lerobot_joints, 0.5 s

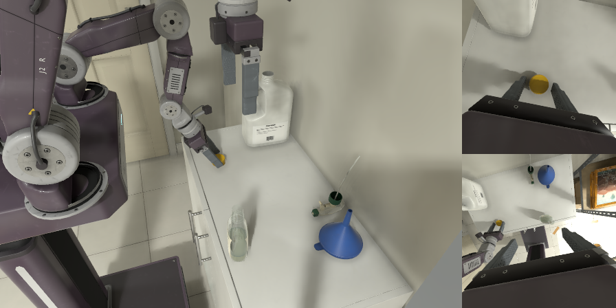R joints -4 12 83 0 85 4, 408 -166 1244, 0 0 -100, 0 -100 0, 110. L joints -6 67 129 0 -46 0, 425 146 826, 49 -6 -87, -11 -99 0, 63. Torso joints 756. Camera 247 -672 1529, 21 74 -64, 96 -29 -3
{"right_j1.pos": -3.5, "right_j2.pos": 12.4, "right_j3.pos": 82.6, "right_j4.pos": 0.0, "right_j5.pos": 85.0, "right_j6.pos": 3.6, "right_grip.pos": 100, "left_j1.pos": -6.3, "left_j2.pos": 67.1, "left_j3.pos": 129.5, "left_j4.pos": -0.2, "left_j5.pos": -46.3, "left_j6.pos": -0.1, "left_grip.pos": 57, "t1.pos": 755.9}

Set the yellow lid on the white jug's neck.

{"right_j1.pos": -3.5, "right_j2.pos": 12.4, "right_j3.pos": 82.6, "right_j4.pos": 0.0, "right_j5.pos": 85.0, "right_j6.pos": 3.6, "right_grip.pos": 100, "left_j1.pos": -6.5, "left_j2.pos": 68.6, "left_j3.pos": 128.0, "left_j4.pos": 0.1, "left_j5.pos": -46.9, "left_j6.pos": -0.1, "left_grip.pos": 21, "t1.pos": 755.9}
